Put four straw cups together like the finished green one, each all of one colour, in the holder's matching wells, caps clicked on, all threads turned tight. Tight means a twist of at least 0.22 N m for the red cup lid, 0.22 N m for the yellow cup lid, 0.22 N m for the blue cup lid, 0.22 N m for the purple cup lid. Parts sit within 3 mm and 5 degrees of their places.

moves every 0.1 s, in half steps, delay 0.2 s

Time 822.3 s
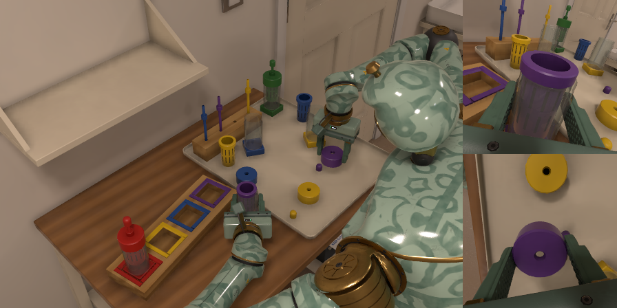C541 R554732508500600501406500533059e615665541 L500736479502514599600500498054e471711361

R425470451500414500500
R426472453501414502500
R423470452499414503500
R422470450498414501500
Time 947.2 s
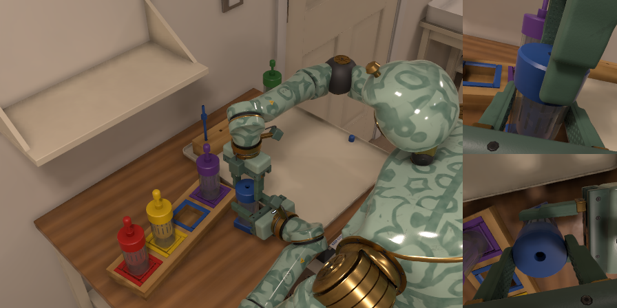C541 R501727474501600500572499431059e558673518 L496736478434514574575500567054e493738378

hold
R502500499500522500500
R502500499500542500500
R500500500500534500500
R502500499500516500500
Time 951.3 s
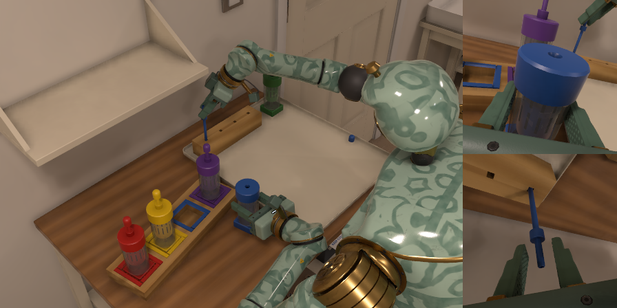C541 R470719545443582505491500400030e571686528 L496736478434514574575500566054e493737378

hold
R499498498501500502470
hold
R502498499500500500500
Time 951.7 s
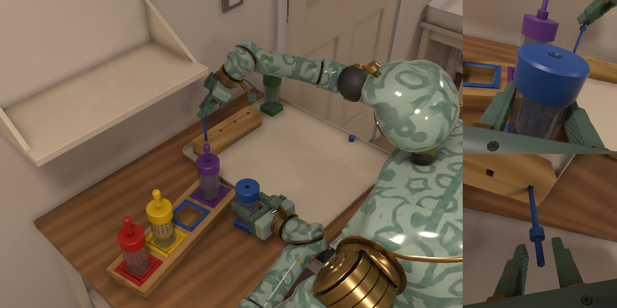C541 R470719545442582505491500400016e571686528 L496736478434514574575500566054e493737378

hold
R502494499
R500474500
R502452499
R501442497
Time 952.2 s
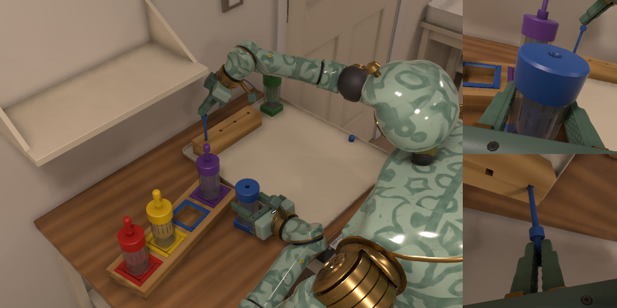C541 R470719545442582505491500400007e571685528 L496736478434514574575500566054e493737378

R502444499
R508460498
R517474493
R531476477500496500500
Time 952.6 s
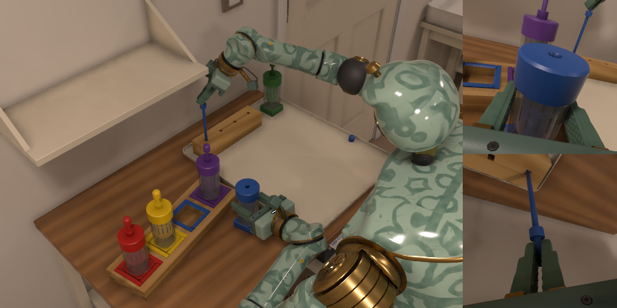C541 R470707545442581505491500400007e571678529 L496736478434514574575500566054e493737378

R542472455500490500500
R551466433500484500500
R552462419499478498500
R549460409499476498500
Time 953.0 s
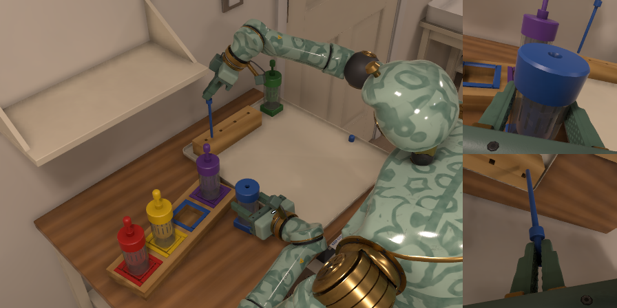C541 R477701539442581503495501400007e579678533 L496736478434514574575500566054e493737378

R545460404499474498500
R540460403497472499500
R534460401497472499500
R530462397499472498500
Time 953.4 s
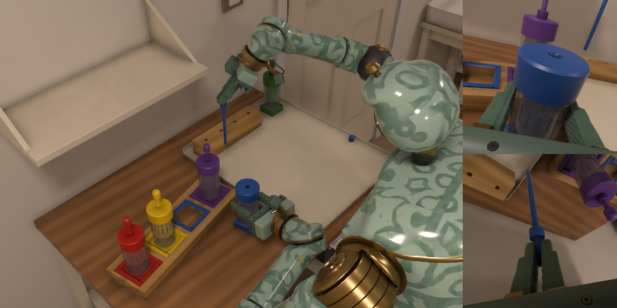C541 R487693520442581493513501401007e584675536 L496736478434514574575500566054e493737378

R527462396500472500500
R527462396500472500500
R529466395499474498500
R527474396500476500500
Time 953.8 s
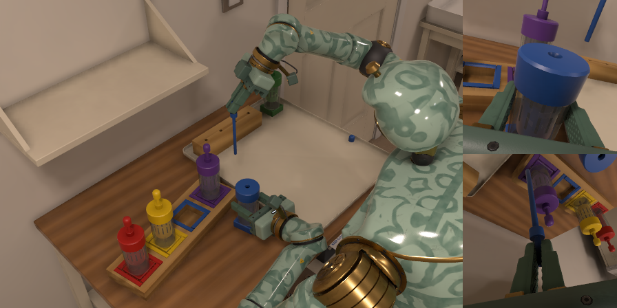C541 R493685499445581482532501405007e581671535 L496736478434514574575500566054e493737378

R526486403498480501500e476484485
R518508427498484501500e484500490
R512524453497488499500e488516495
R507522478e495518498
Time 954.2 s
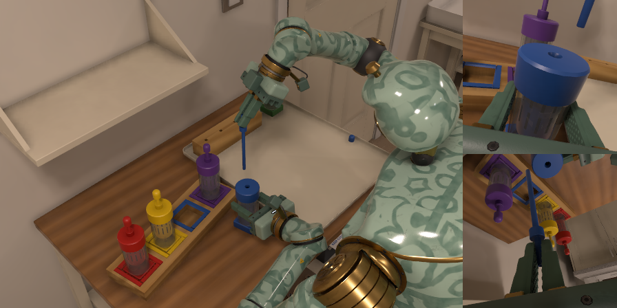C541 R498681478448581474546501411007e577669532 L496735478434514574575500566054e493737378

R503508494500498500500
hold
hold
R498500496
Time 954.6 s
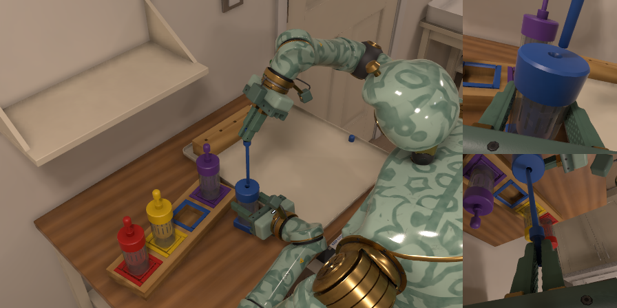C541 R499684474450581471550500413007e576671532 L496736478434514574575500566054e493737378

R495500494
R497502495
R499504498
R500512500
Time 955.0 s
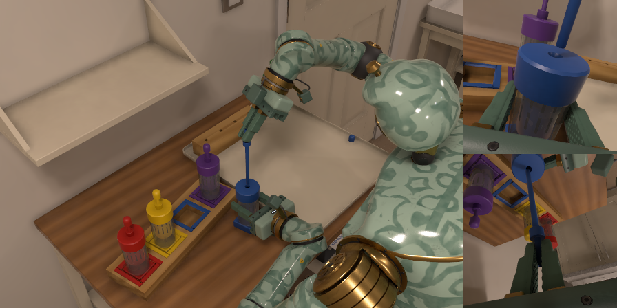C541 R499684473450582471550500413007e575671531 L496736478434514574575500566054e493737378

R502520499
R502530499
R500542500
R500566500
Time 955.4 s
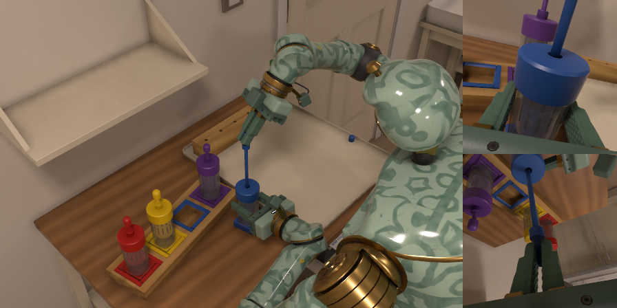C541 R499688473450581471550500413007e576674532 L496736478434514574575500566054e493737378

R500584500
R500594500
R502590499
R502570499
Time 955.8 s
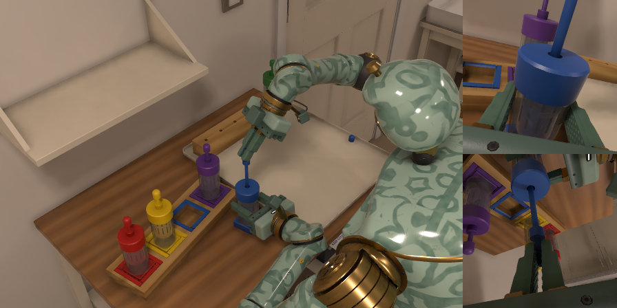C541 R498703473450582471550500413007e578685532 L496736478434514574575500566054e493737378

R502546499
R502524499
hold
hold
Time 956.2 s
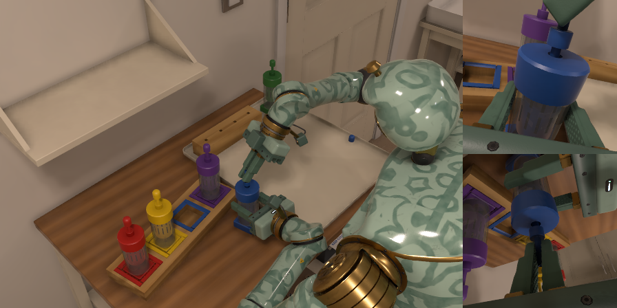C541 R499717473450582471550500413007e580692532 L496736478434514574575500566054e493737378

R500498500500500500525
hold
hold
hold
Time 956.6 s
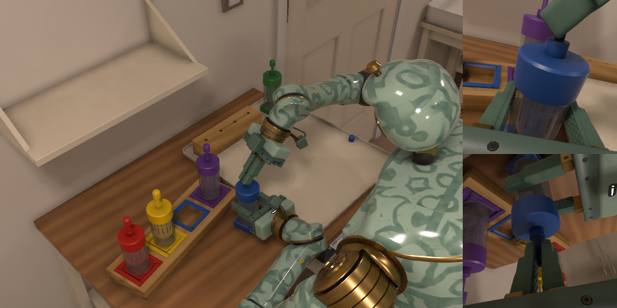C541 R499717473450581471550500413027e581692532 L496736478434514574575500566054e493737378

R502494499
R505466502502500499500
R515442512503500496500
R541458540506498495500
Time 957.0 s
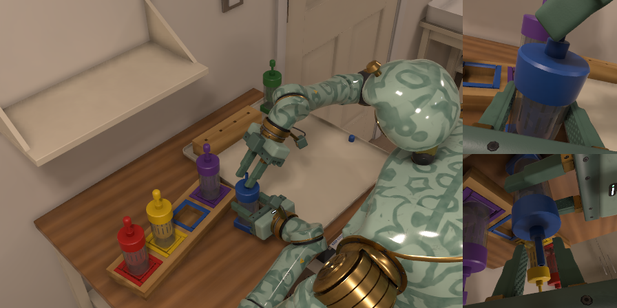C541 R499716473450582471550500413032e580690532 L496736478434514574575500566054e493737378

R568492566507496492500
R579518578508494489500
R582534579511494487500
R581540577513494486500e592488522
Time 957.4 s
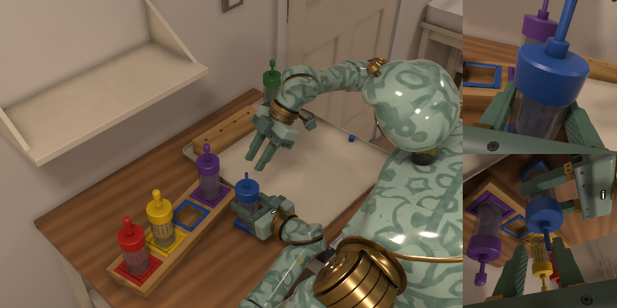C541 R509710483454585474552501414032e593686538 L496736478434514574575500566054e493737378

R581542577512494485500
R582542579512492485500
R582542579514492484500
R582542579513492482500
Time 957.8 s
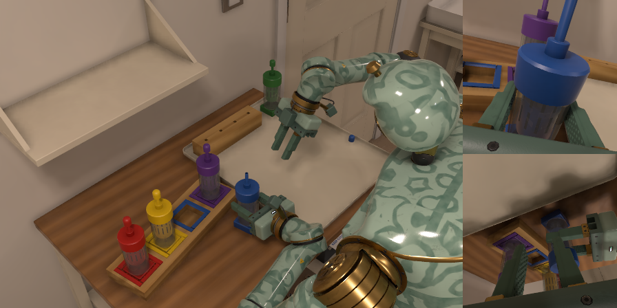C541 R526718500464591479556504417032e612684541 L496736478434514574575500566054e493737378

R582542579513492482500
R582542579513492482500
R582542579513492482500
R583542581513494482500
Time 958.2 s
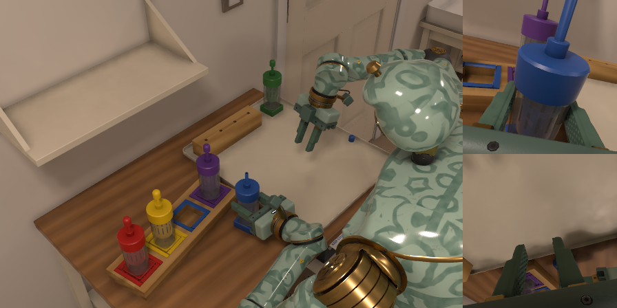C541 R543727517476596486561504421032e628682540 L496736478434514574575500566054e493737378

R585540580511494483500
R584540578511492483500
R582540579510492486500
R580540580510494486500
